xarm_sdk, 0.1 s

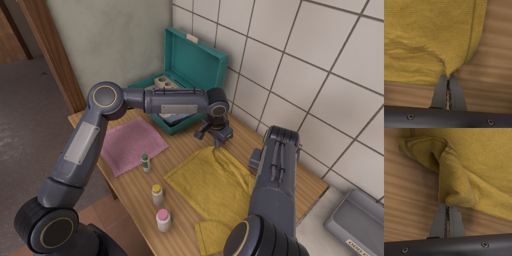R 630 -42 53, 17 6 -98, -37 93 -1, 4. L 622 162 41, 17 -1 -99, 0 100 -1, 4. Base. Camera 182 -180 670, 47 53 -71, 77 -64 3
right.set_servo_cartesian([629.8, -42.1, 52.8, -179.4, 10.6, -158.3])
right.set_gripper_position(28)
left.set_servo_cartesian([622.3, 162.4, 41.1, -179.6, 9.6, -179.8])
left.set_gripper_position(28)
base.move(0.0, 0.0, 0.0)

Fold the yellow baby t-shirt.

right.set_servo_cartesian([642.0, -40.7, 38.8, -179.8, 6.7, -156.0])
right.set_gripper_position(32)
left.set_servo_cartesian([632.1, 163.1, 31.3, -180.0, 5.8, -178.9])
left.set_gripper_position(32)
base.move(0.1, 0.1, 0.0)
